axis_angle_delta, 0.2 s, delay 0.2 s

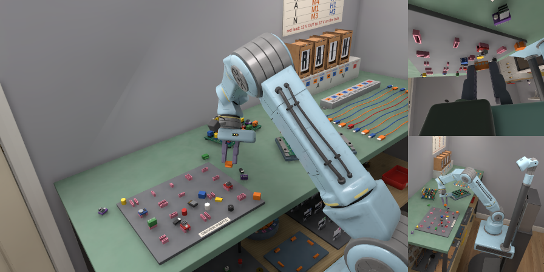R 522 0 79, -34 45 -83, -80 -60 0, 20. Base. Camera -110 469 577, 75 -47 -47, -57 -82 -8

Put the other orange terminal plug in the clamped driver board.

position: -2.5 -6.6 0.9; rotation: -0.43 -0.18 -0.89 32.1; gripper: 0.0
base: 0.0 0.0 0.0
